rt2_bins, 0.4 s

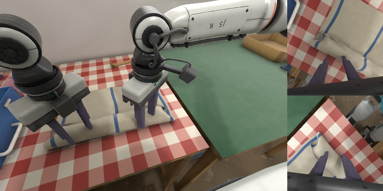R 367 -111 57, 1 0 -100, -59 81 0, 48. L 381 87 58, 0 -1 -100, 59 -81 1, 48. Base. Head -19 45. Camera 146 -26 390, 67 -23 -71, -33 -95 0

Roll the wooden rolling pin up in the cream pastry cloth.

0 168 125 128 128 128 128 159 168 125 128 128 128 128 159 128 128 128 128 128
